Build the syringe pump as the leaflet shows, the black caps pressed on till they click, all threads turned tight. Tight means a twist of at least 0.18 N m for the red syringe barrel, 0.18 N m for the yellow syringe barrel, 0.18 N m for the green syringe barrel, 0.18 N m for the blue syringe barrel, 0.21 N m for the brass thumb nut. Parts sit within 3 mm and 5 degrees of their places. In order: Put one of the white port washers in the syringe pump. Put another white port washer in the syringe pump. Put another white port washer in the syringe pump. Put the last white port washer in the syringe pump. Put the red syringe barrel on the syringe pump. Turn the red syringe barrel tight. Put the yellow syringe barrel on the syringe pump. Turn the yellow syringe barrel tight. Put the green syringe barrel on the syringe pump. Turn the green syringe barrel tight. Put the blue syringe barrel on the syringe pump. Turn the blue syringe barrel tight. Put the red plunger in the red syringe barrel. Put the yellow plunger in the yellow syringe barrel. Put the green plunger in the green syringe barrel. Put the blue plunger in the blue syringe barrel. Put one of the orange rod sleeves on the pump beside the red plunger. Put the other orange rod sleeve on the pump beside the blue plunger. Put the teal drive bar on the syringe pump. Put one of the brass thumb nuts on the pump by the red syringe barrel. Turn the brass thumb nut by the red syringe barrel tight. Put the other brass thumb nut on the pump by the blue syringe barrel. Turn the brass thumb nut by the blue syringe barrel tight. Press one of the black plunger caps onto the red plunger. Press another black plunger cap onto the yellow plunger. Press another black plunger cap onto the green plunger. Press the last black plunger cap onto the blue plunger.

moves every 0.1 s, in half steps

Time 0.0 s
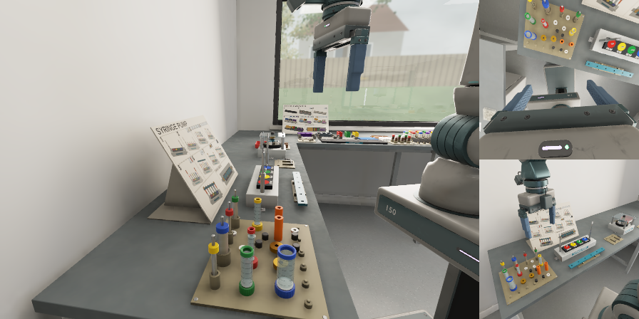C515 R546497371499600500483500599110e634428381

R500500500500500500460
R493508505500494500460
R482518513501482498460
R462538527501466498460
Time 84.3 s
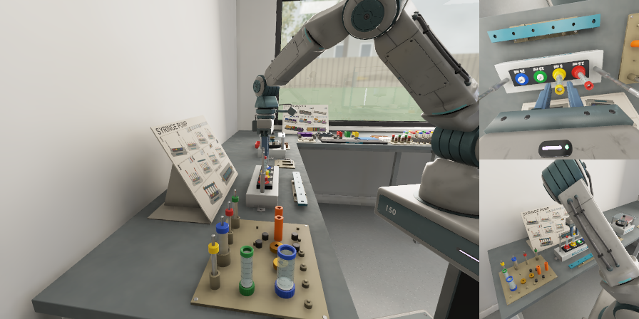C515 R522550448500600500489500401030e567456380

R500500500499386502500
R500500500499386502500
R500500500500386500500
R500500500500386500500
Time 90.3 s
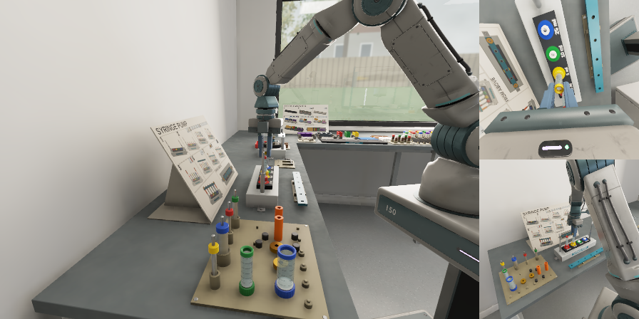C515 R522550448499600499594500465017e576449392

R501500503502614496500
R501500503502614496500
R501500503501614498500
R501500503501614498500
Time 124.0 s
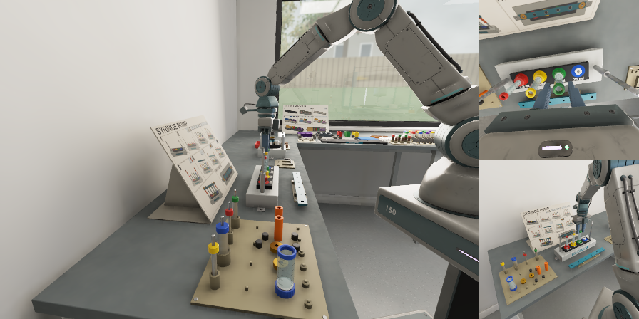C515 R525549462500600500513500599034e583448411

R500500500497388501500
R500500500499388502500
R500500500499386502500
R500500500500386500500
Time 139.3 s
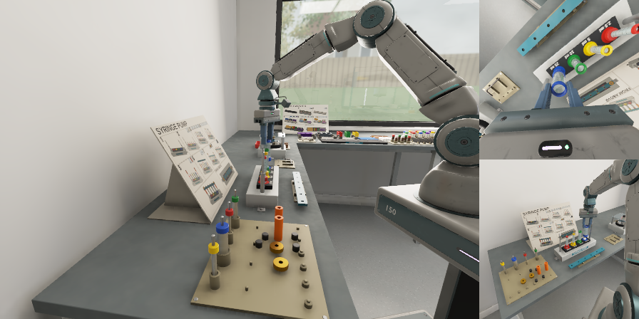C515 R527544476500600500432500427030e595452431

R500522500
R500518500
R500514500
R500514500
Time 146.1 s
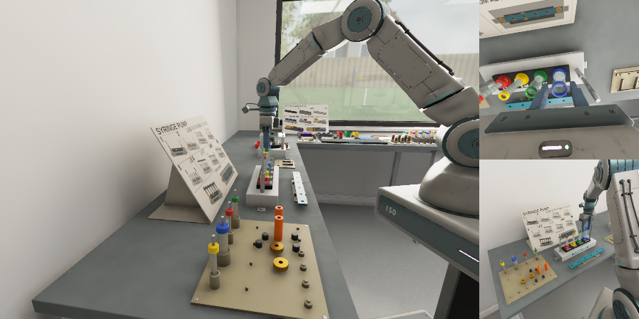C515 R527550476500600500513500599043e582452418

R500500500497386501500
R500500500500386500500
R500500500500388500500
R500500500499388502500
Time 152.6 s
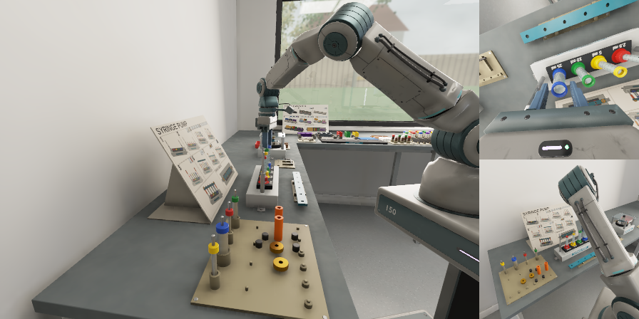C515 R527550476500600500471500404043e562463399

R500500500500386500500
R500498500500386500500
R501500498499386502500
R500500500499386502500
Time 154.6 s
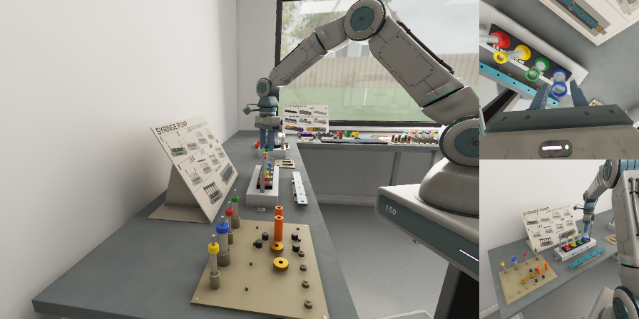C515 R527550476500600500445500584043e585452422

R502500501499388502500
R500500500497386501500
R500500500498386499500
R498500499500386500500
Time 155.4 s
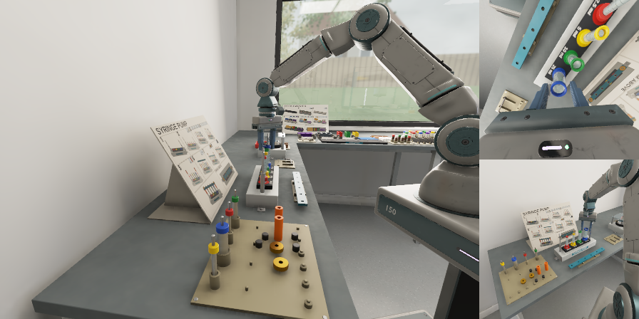C515 R527550476500600500418500443043e593453432

R500500500500452500500
R500500500
hold
R501500498500502500460
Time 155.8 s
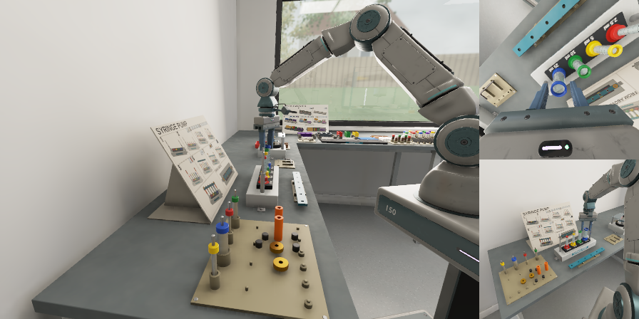C515 R527550476500600500432500427043e594453433

R500500500500502500460
R500500500500500500469
hold
R498500499500524500500
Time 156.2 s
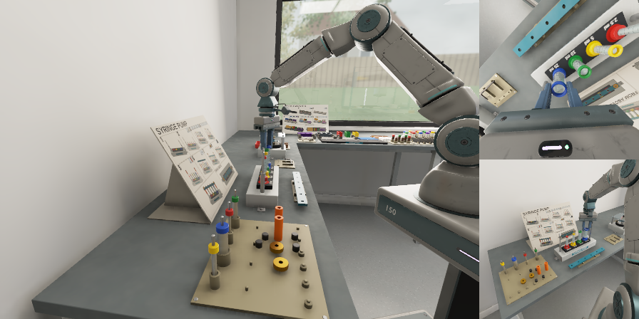C515 R527550476500600500432500427029e594453433

R500500500500568500500
R500500500500602500500
R500500500500614500500
R500500500501616498500
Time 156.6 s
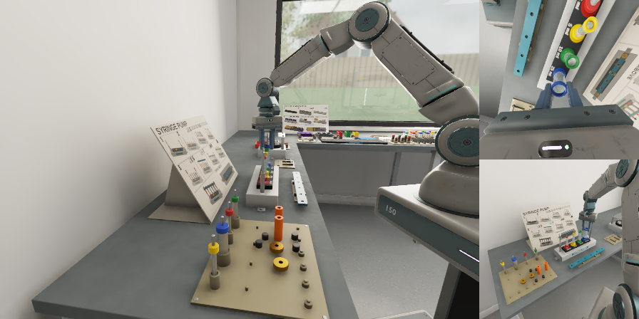C515 R527550476500600500402500479029e591452429

R500500500501616498500
R500500500501614498500
R500500500501614498500
R500500500501616498500
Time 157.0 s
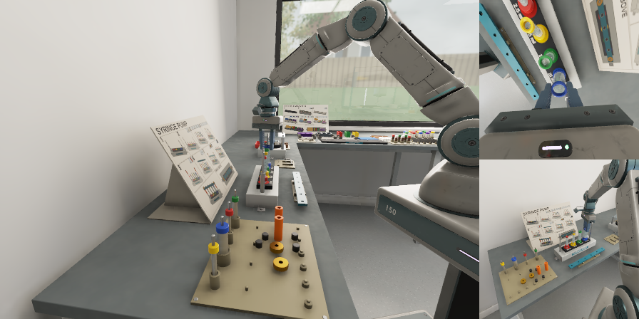C515 R527550476499600500412500547029e587452424

R500500500501616498500
R500500500501616498500
R500500500501614498500
R500500500501614498500
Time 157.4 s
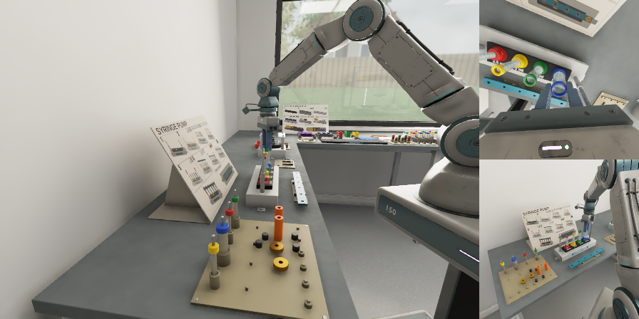C515 R527550476499600500484500599029e583452420

R500500500501616498500
R500500500501616498500
R500500500501616498500
R500500500501614498500
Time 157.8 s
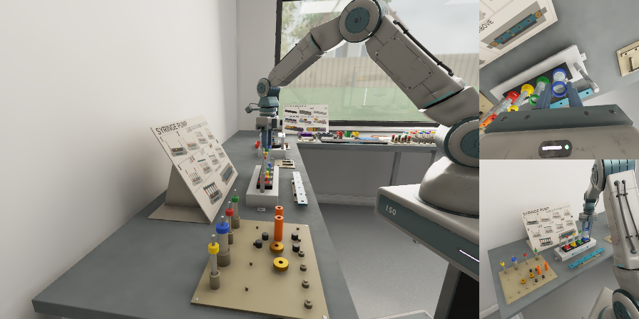C515 R527550476499600500561501579029e579453415

R500500500501614498500
R500500500499616497500
R500500500499616497500
R502500501499616497500
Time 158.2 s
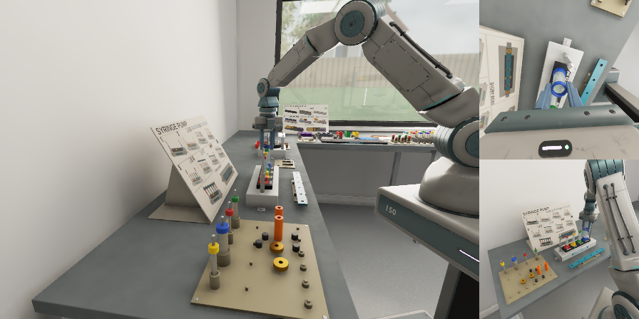C515 R527550476499600499600501510029e574455411

R502500501502616496500
R502500501502616496500
R502500501499614497500
R502500501499614497500
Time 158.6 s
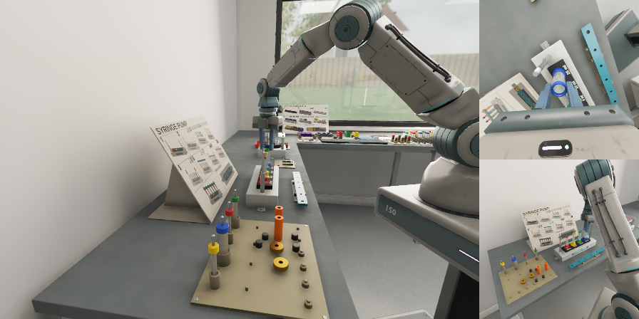C515 R527550476499600500576501434029e570457406

R502500501499616497500e469524474
R502500501499616497500
R502500501499616497500
R502498501499616497500
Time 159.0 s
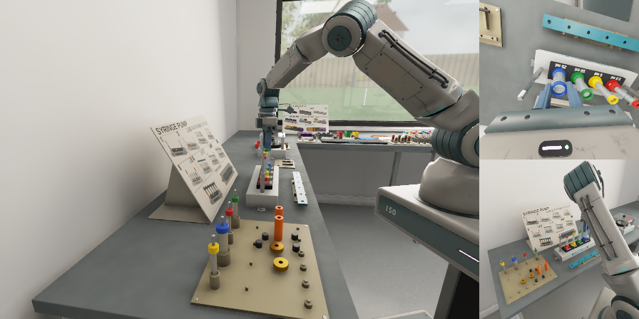C515 R527550476499600500504500400029e564462401

R502498501501616498500
R502498501501602498500
R502498501501580498500
R502498501501556498500
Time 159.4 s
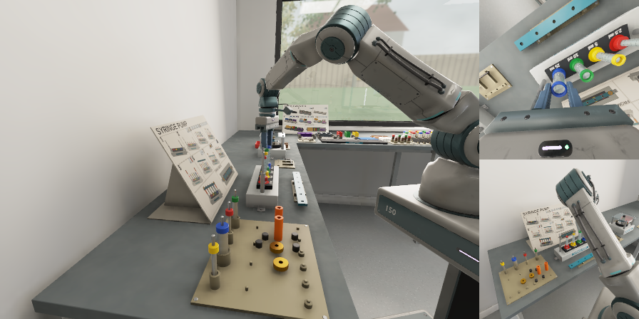C515 R527550476500600500440500420030e560466398

R502500501500536500500
R502500501500520500500
R502500501500510500500
hold
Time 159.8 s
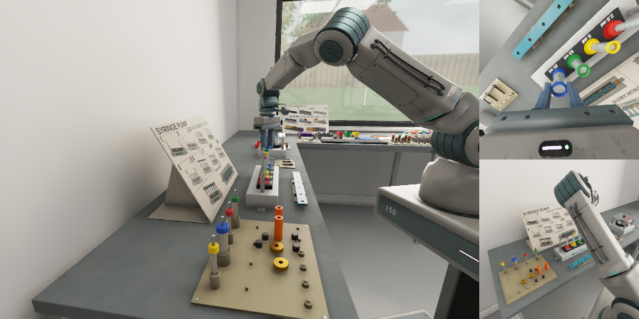C515 R527550476500600500427500431030e559467397

hold
R502500501500502500519
hold
hold
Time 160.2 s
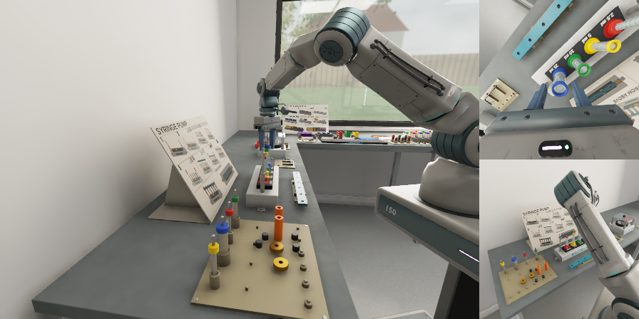C515 R527550476500600500427500432049e559467397

hold
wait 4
R498500499
hold
hold
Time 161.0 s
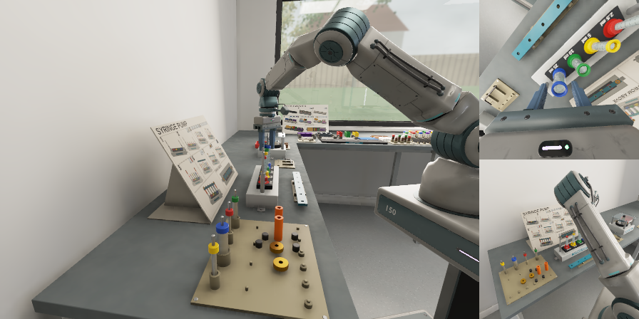C515 R527550476500600500427500432049e559467397

hold
R500486500
R499470497500498500500
R497442489500492500500
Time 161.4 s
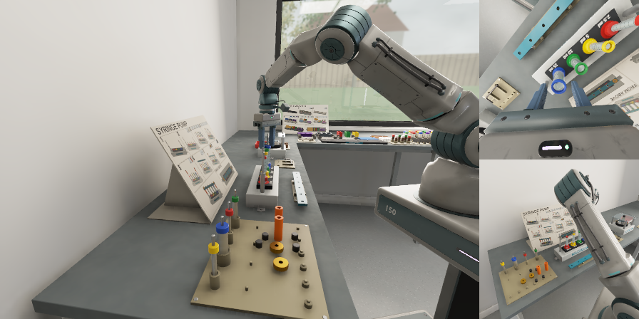C515 R527546475500600500427500431049e559466396

R493424476500482500500
R485426451500464500500
R478442427500446500487
R471468407500432500500e529462443
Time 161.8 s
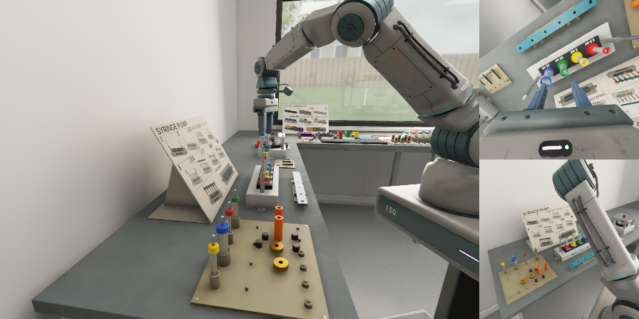C515 R524534466500600500445500417049e566458390

R467486398500424500500
R464498394500422500500
R465500392498420499500
R467500393498420499500
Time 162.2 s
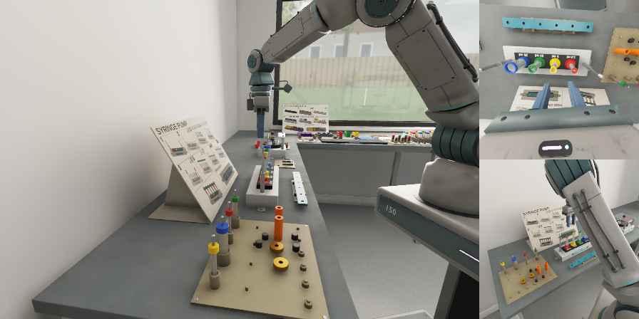C515 R516532442500600500504500400036e572451379

R465500392500420500500
R465500392499422502500
R465500392497422501500
R466500395498422499500
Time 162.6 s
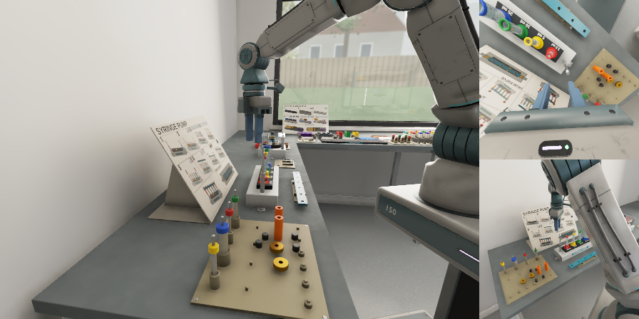C515 R509532420500600500557500418036e578447372

R464500394500420500500
R464500394500420500500
R466504395499422502500
R467520398498424499500
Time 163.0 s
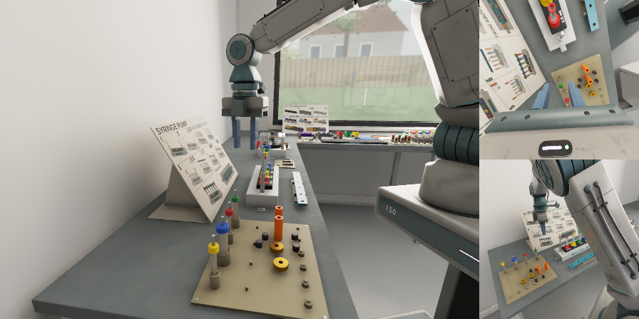C515 R502532398500600500592500461036e580446368

R467536401498428499500
R469554406500432500500
R471564414499436502500
R475566420499440502500
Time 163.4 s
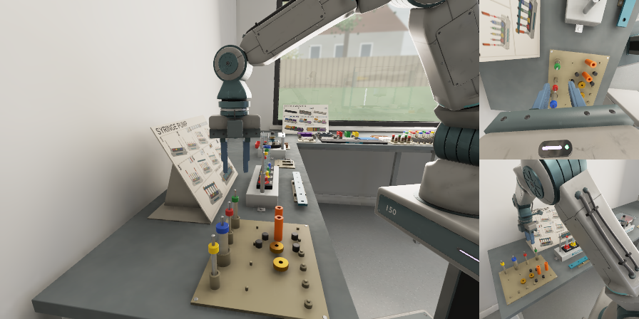C515 R496544379500600500600500508036e577450363

R476562428498444499500
R482546445500458500500
R489530467500476500500
R497512485499490502500
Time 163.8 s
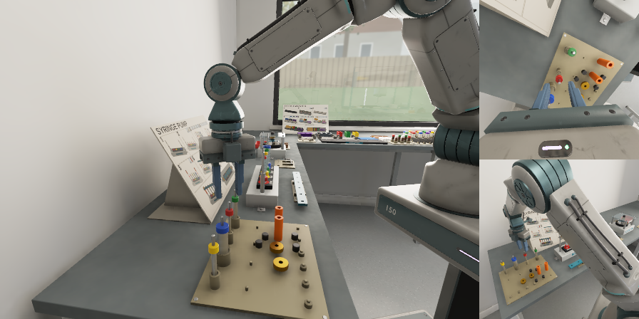C515 R493552369500600500594500533036e572455360

hold
hold
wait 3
R499500502
hold
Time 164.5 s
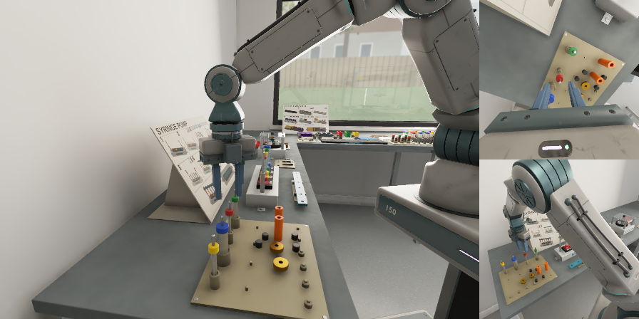C515 R493552369500600500594500533036e572455360

hold
hold
R501512503
R500528504
R500544504
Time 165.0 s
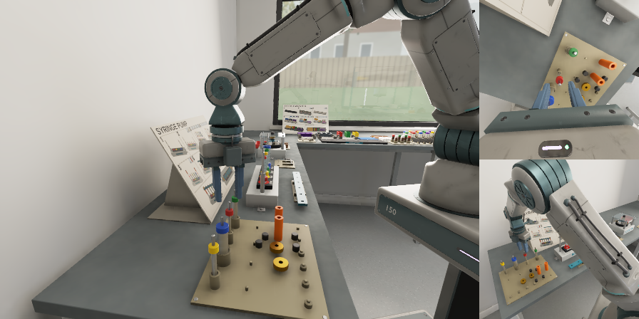C515 R493555370500600500594500534036e571456360

R500548500
R500540500
R500528500
R500514500
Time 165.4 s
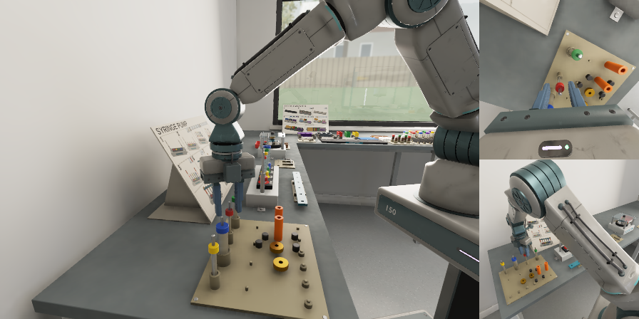C515 R493563370500600500594500533036e568459359

hold
hold
R500498500500498500464
hold
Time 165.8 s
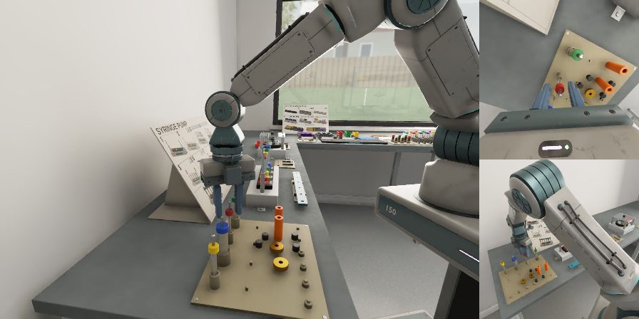C515 R493564370500600500594500534021e568459359

hold
hold
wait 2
R500488500
R500472500
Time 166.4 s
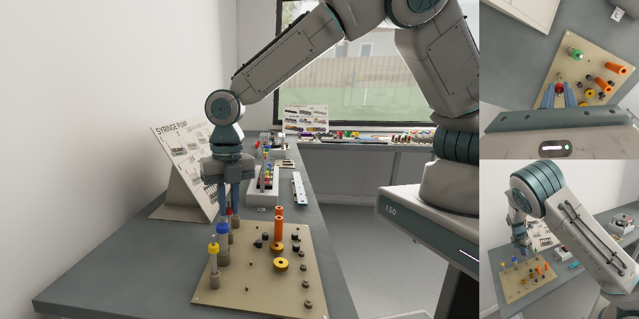C515 R493563370500600500594500534016e568459359

R500444500
R501420503
R506404515500496500500
R513400527498488499500e536464517
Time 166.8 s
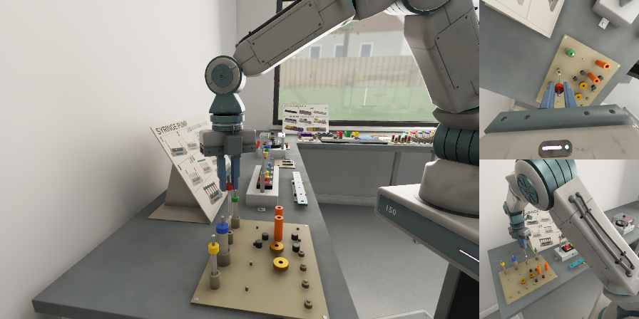C515 R493549371499600500594500535016e573453361

R518404546499480497500
R524412556501474498500
R527418567500470500500
R530422571500466500500
